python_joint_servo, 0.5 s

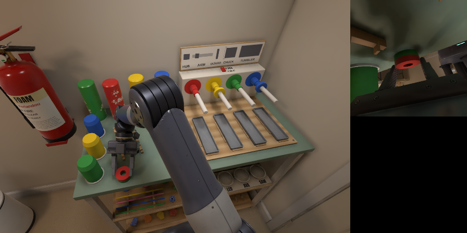R joints -25 53 74 28 92 31, 376 266 29, -71 18 -68, -25 -97 0, 55. Torso joints 407. Base. Head -12 44. Camera 22 137 637, 70 -15 -70, -21 -98 0
arm.servo_j([-0.443, 0.919, 1.290, 0.489, 1.612, 0.538])
arm.gripper.move(0.055)
torso.move(0.407)
base.move(0.000, 0.000, 0.000)
head.move(-0.210, 0.768)

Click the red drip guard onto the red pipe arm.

arm.servo_j([-0.408, 0.814, 1.357, 0.445, 1.573, 0.518])
arm.gripper.move(0.045)
